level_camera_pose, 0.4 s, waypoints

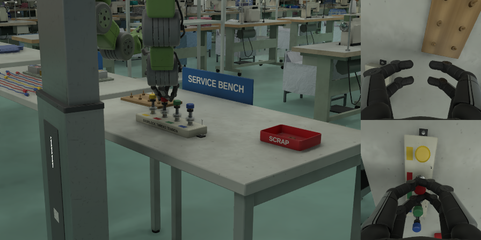R -57 389 1810, 0 100 0, 70 0 71, 0, tips 19 -6 147, 18 0 143, -18 10 148, -18 3 142. L -81 384 2046, 0 100 0, 58 0 81, 28, tips 19 22 130, 18 -22 131, -18 -22 131, -18 22 130. Base. Camera 1313, 0 25 97, 100 0 0
R486597702500600500570500571000t500500500i500500500m500500500r500500500 L480596762500600500558500581028t500500500i500500500m500500500r500500500 B500500500

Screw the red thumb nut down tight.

R485596702500600500570500572015t499488499i500518503m500507498r500479504 L480596762500600500558500581029
